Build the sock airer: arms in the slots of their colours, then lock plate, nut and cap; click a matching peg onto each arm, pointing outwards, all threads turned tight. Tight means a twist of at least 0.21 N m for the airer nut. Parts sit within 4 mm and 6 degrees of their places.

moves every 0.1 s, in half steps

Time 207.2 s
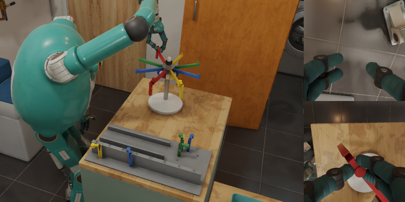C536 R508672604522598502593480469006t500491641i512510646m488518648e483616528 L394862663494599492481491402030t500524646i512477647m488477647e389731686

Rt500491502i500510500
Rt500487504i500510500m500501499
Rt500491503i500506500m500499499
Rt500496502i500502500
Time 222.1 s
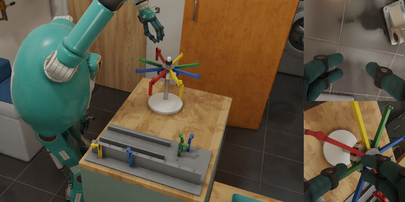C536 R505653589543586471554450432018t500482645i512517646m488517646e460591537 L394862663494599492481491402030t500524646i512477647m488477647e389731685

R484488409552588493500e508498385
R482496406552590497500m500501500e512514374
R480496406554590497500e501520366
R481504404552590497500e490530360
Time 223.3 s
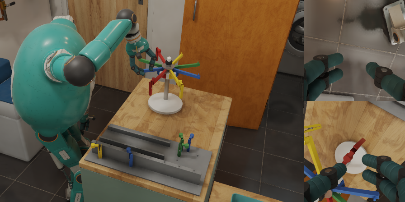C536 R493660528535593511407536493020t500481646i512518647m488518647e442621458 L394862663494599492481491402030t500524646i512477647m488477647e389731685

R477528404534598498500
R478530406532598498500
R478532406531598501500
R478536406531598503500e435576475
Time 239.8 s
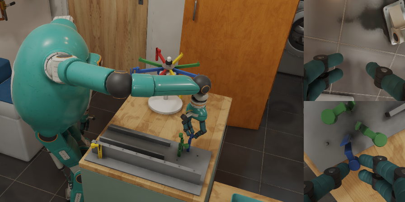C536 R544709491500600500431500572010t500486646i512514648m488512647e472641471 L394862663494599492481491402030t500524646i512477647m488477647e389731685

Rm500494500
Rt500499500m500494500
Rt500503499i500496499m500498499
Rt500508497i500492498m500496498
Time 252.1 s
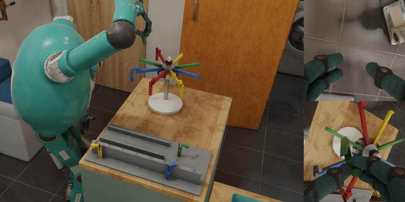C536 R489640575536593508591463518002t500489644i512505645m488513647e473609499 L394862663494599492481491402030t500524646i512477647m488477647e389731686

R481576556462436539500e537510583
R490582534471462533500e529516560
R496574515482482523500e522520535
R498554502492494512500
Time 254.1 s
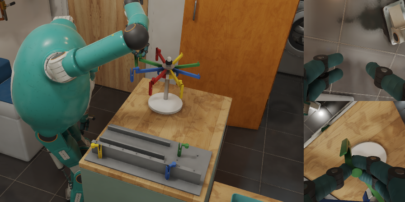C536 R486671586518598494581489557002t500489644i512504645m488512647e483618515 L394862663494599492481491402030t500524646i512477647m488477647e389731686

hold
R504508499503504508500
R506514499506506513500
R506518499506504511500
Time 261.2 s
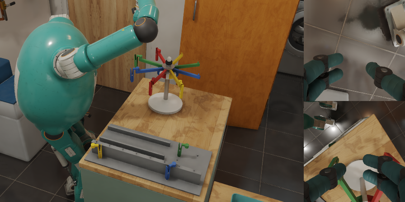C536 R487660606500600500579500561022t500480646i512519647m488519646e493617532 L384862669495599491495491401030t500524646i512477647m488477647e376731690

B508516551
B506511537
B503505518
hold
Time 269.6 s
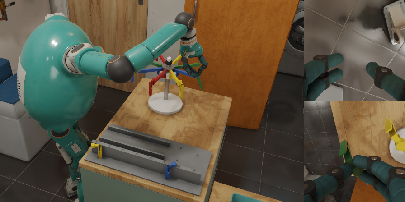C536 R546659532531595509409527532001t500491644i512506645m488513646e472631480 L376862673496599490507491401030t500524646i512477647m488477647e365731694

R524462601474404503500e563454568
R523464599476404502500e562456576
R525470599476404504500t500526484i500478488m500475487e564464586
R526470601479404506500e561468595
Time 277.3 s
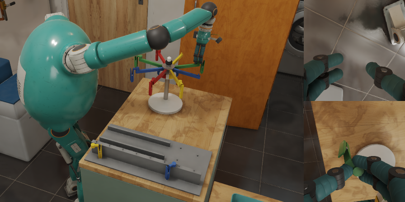C536 R556673579495600491463490408001t500491644i512505645m488513646e504626534 L376862673496599490506491401030t500524646i512477647m488477647e365731693

hold
R500500500
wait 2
Rt500526484i500478486m500475487
Rt500520489i500483490m500481491
R500500502t500507497i500494498m500493498
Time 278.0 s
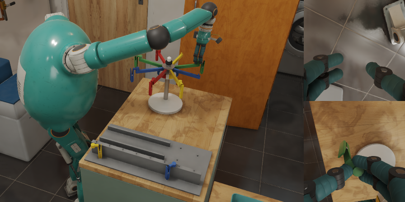C536 R556673579495599491462490408001t500491644i512505645m488513646e504626534 L376862673496599490507491401030t500524646i512477647m488477647e365731693

Rt500499500i500501500m500501500
Rt500498500i500502500m500502500
Rt500497500i500503500m500503500
Rt500496500i500504500m500503500
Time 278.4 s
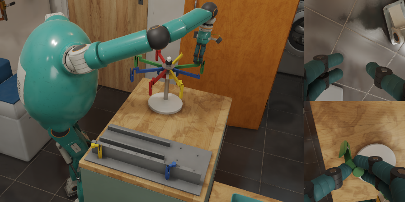C536 R556673579495599491462490408007t500487644i512507645m488517646e504626534 L376862673496599490507491401030t500524646i512477647m488477647e365731693

R498500500t500493501i500512501m500505500
Rt500492501i500515501m500506500
Rt500495501i500514501m500503500
Ri500505501m500499500
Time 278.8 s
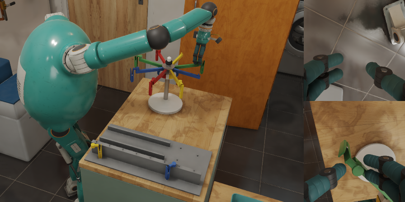C536 R556673579495599491462490408024t500480645i512521646m488521646e504626534 L376862673496599490507491401030t500524646i512477647m488477647e365731693

R500498500i500499500
R500492498i500497500
R499484496
R499474496
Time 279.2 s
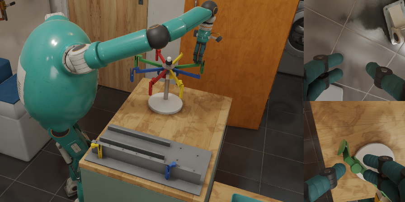C536 R556670579495599491462490408022t500480645i512519646m488519646e504626534 L376862673496599490507491401030t500524646i512477647m488477647e365731693

R497464494502502498500i500501500
R489452470502518489500t500504499i500497499m500497499
R479444439505536483500t500500501i500500501m500501500
R472456407509550482500t500506498i500496499m500496499
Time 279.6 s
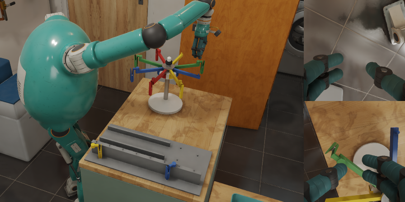C536 R553660570503600495446497416020t500481645i512518646m488518646e500621526 L376862673496599490507491401030t500524646i512477647m488477647e365731693

R467478390510560488500t500499500i500501500m500501500
R466494384509566492500t500499500i500499500m500500501
R466500386507566495500i500501501m500501501
R464506387508566497500
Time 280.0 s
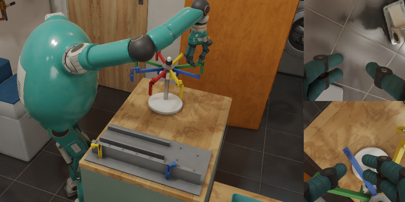C536 R547658545508600499413507451020t500481645i512518647m488518647e489622501 L376862673496599490507491401030t500524646i512477647m488477647e365731693

R464510385510566496500
R466514384510566496500
R466516386508564499500
R466520386508564501500
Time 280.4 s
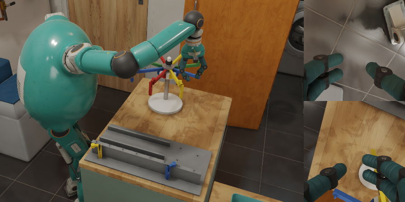C536 R540661520511599502401511497020t500481645i512518647m488518647e475629483 L376862673496599490507491401030t500524646i512477647m488477647e365731693

R466522386508564499500
R464524388508564499500
R464526388508564499500e438542458
R467532390508562499500e441544464
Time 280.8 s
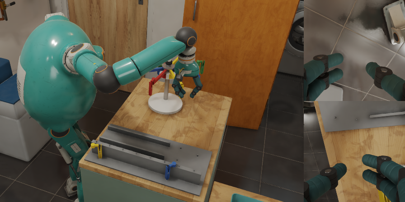C536 R533667496513599503411511544020t500481645i512518647m488518647e461637472 L376862673496599490507491401030t500524646i512477647m488477647e365731693

R467536390508562501500
R467536390508562501500
R469542392508562501500
R470548396508560501500
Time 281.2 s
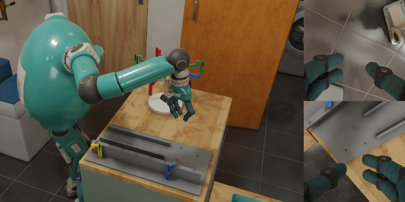C536 R527675472515599503440506580020t500481645i512518647m488518647e449644466 L376862673496599490506491401030t500524646i512477647m488477647e365731693

R470554400509558503500e459524489
R471562406511554504500e470522493
R475568415511550506500e481518495
R480570434510538508500
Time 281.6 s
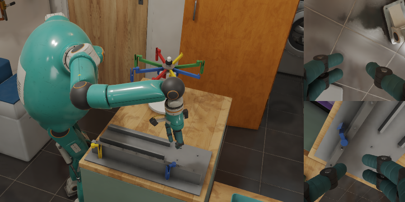C536 R521689453513599506475497597020t500481645i512518647m488518647e443649464 L376862673496599490507491401030t500524646i512477647m488477647e365731693

R488564457507524507500
R494550479505512507500
R499530492505506503500
R500514498502502502500
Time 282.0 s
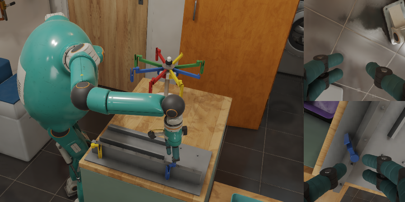C536 R520698448509599509484492598020t500481645i512518647m488518647e443649464 L376862673496599490507491401030t500524646i512477647m488477647e365731693

hold
hold
R502516502
R503534504500498500500
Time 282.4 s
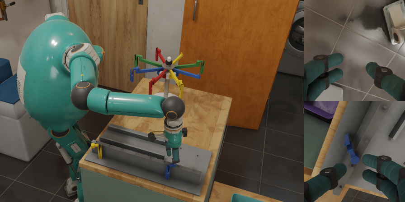C536 R520701449509599509484492598020t500481645i512518647m488518647e443649464 L376862673496599490507491401030t500524646i512477647m488477647e365731693

R503542506e500514498
R503540506t500503500i500495500m500496500
R503530504t500504500i500494500m500495500
R502518502i500494500m500495500
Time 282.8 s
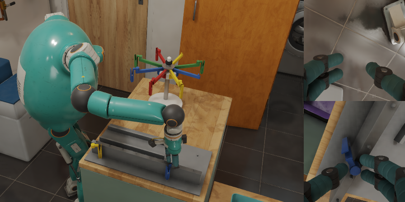C536 R521708449509599509483492598013t500484645i512514647m488515647e443651464 L376862673496599491506491401030t500524646i512477647m488477647e365731693

R502506502t500504501i500494500m500495500
Rt500504501i500494500m500495500
Rt500499500i500494500m500499500
Ri500494499
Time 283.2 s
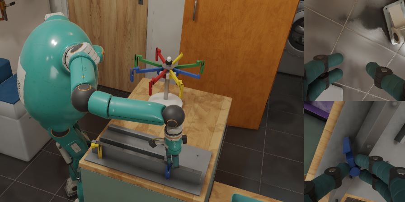C536 R521709450509599509483492598008t500485646i512508647m488513648e443651464 L376862673496599490507491401030t500524646i512477647m488477647e365731693

Rt500514494i500491496m500489496
Rt500526487i500484491m500480491
Rt500530484i500482489m500477489
Rt500523488i500486492m500480490
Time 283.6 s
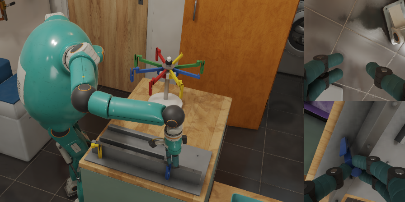C536 R521709449509599509483492598002t500489645i512504645m488513647e443651464 L376862673496599490507491401030t500524646i512477647m488477647e365731693

Rt500521489
Rm500479490
R500498500
R500484500
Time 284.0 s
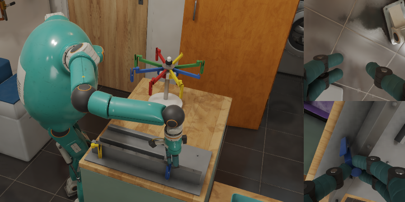C536 R521708449509599509483492598002t500489645i512505645m488512647e443651464 L376862673496599490507491401030t500524646i512477647m488477647e365731693

R500462500
R500428500e505488503
R500402502500498500500e513484504
R508400521500488500500t500523488i500485492m500478489e521480506
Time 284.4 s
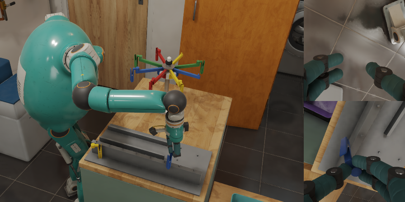C536 R521692450509599510482492598002t500489645i512505645m488512647e444649465 L376862673496599490507491401030t500524646i512477647m488477647e365731693

R516414544500476500500t500526486i500483491m500475488e526476508
R528442576498458502500t500528483i500481489m500473486e534480510
R538460601498444500500t500529482i500480488m500472485
R542470612500438500500t500525486i500484491m500476488
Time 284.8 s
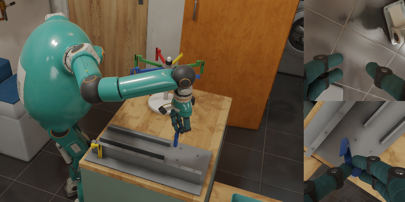C536 R527680468505599511450493587002t500489644i512504645m488512647e451644467 L376862673496599491507491401030t500524646i512477647m488477647e365731694

R542472614500436500500t500521489i500487493m500479490
R540474615500436500500
R540474615500436500500
R542472614500436498500
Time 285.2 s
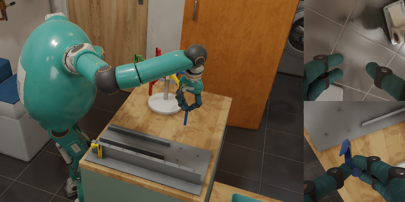C536 R535674493499599511416493554002t500489644i512505645m488512647e462638472 L376862673496599490507491401030t500524646i512477647m488477647e365731694

R542472614500438498500
R540472615500438498500
R540472615500438500500e563458560
R540472615502436500500
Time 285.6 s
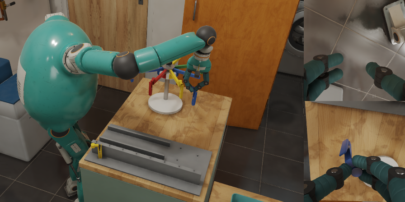C536 R543668518495599509401494510002t500489644i512505645m488512647e476630484 L376862673496599490506491401030t500524646i512477647m488477647e365731693

R542470614502436498500
R542474612500438498500
R540474611500440498500
R533476598502448498500
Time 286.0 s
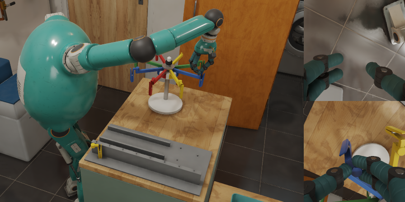C536 R551663542491599506406494465002t500489644i512505645m488512647e490623502 L376862673496599490506491401030t500524646i512477647m488477647e365731693

R528482578502456498500
R519486553500470498500t500520490m500478489
R512492532500482500500
R504496513
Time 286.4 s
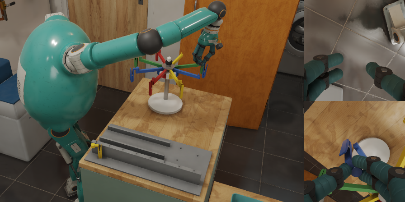C536 R554660552490599505415494447002t500489645i512505645m488512647e496622514 L376862673496599490507491401030t500524646i512477647m488477647e365731693

hold
R500500498500500498500
hold
R500500500
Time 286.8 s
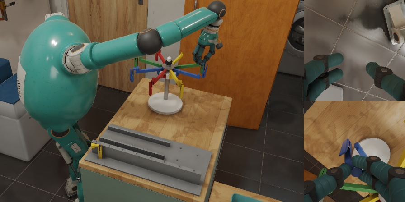C536 R554660552491600504415495447002t500489645i512505645m488512647e496621514 L376862673496599490507491401030t500524646i512477647m488477647e365731693

R500502498
R494516491497502496500
R491528481496502490500
R493534485497502492500
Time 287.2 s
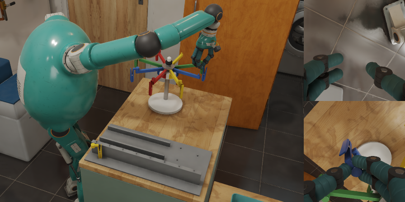C536 R553664550495600503415498448002t500489645i512505645m488512647e494622510 L376862673496599490507491401030t500524646i512477647m488477647e365731693

R499532494e493502485
R502528500
R500522500
R498518500
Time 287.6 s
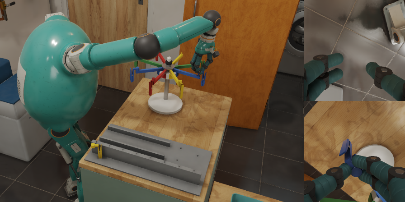C536 R553670550496600502414497448002t500489645i512505645m488512647e494623508 L376862673496599490507491401030t500524646i512477647m488477647e365731693

R500514500
R500510500
R500508500
Rt500523488i500485493m500476488
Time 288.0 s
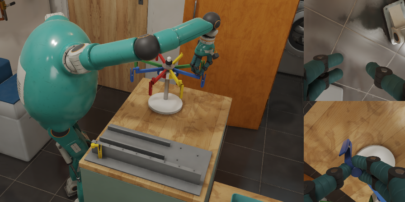C536 R553671550496600503414498448002t500489645i512504645m488512646e494624507 L376862673496599490507491401030t500524646i512477647m488477647e365731693

R500506500t500526485i500483491m500474486
Rt500529483i500481490m500472484
hold
hold
R500510500500500498500
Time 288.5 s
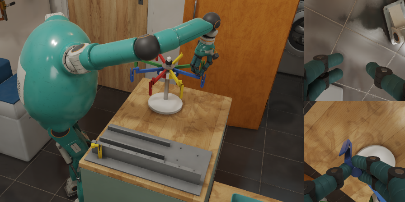C536 R553671550496600503414498448001t500489645i512504645m488511646e494624507 L376862673496599490507491401030t500524646i512477647m488477647e365731693

R498516500
R498520498500500498500
R500522498
R500524500
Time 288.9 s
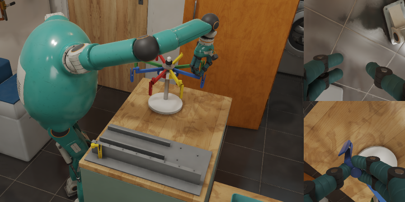C536 R553672550498600503414500448001t500489645i512504645m488511645e493624506 L376862673496599490507491401030t500524646i512477647m488477647e365731693

R500528500t500530481i500480489m500475488
hold
R500520498
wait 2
R500514498
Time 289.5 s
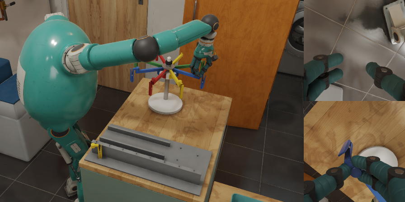C536 R553673550498600503414500448001t500489644i512504645m488511645e493625505 L375862673496599490507491401030t500524646i512477647m488477647e365731693

R500506498
R500500500
R500494500
hold
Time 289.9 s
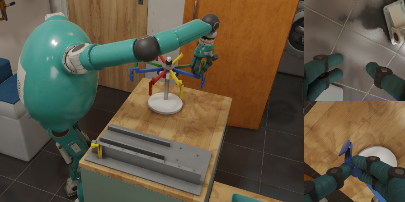C536 R553673550497600503414499448001t500489644i512504645m488512646e493625506 L376862673496599490507491401030t500524646i512477647m488477647e365731693

Rt500527483i500481489m500475487
Rt500522488i500485492m500479490
R500498500
Rt500521489i500486493m500480491
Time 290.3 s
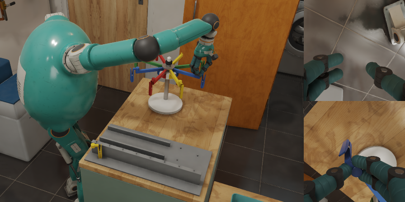C536 R553672550497600503414499448002t500489644i512504645m488512646e493624506 L376862673496599491507491401030t500524646i512477647m488477647e365731693

R500500500498504500500
R500502500496506501500t500516492i500489494m500485493
R502502500496506501500t500506498i500496498m500494498
Rt500499500i500501500m500501500
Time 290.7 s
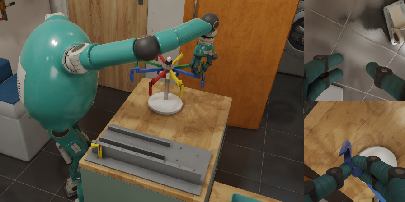C536 R553672550497600501413498451003t500489645i512505645m488513647e493624506 L376862673496599491507491401030t500524646i512477647m488477647e365731693

Rt500498500i500502500m500502500
Rt500497500i500503500m500502500
R500502500t500496500i500504500m500503500
Rt500492500i500512500m500505499
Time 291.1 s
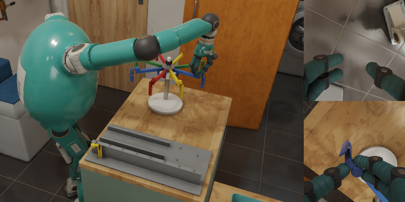C536 R553672550497600501412498452009t500485645i512508645m488516647e493624507 L376862673496599490507491401030t500524646i512477647m488477647e365731693

Ri500513501m500505499
Rt500497501i500509501m500502500
hold
R500500500
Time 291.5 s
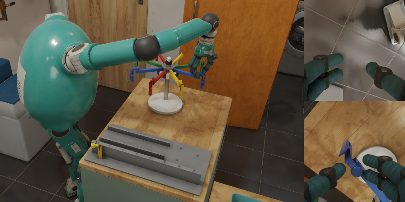C536 R553672550497600501412498452022t500480646i512519646m488520647e493624507 L376862673496599490507491401030t500524646i512477647m488477647e365731693

R498494498
R498486498
R498478500
R498472500
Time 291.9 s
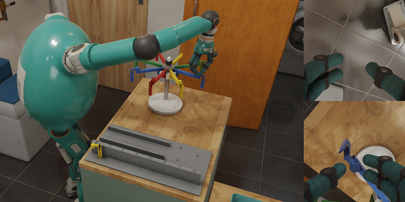C536 R553669549497600501412498452021t500480646i512519646m488519647e493623507 L376862673496599490507491401030t500524646i512477647m488477647e365731693

R500462500500500498500
R500454500499500496500
R498460500499498496500
R500474500
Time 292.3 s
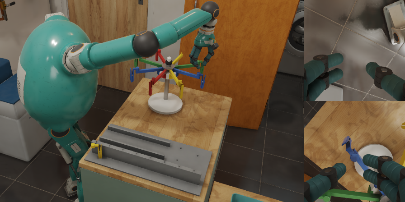C536 R552660549500600500413500451021t500480646i512519646m488519647e493621508 L376862673496599490507491401030t500524646i512477647m488477647e365731693

hold
hold
R500500500
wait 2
B501503495
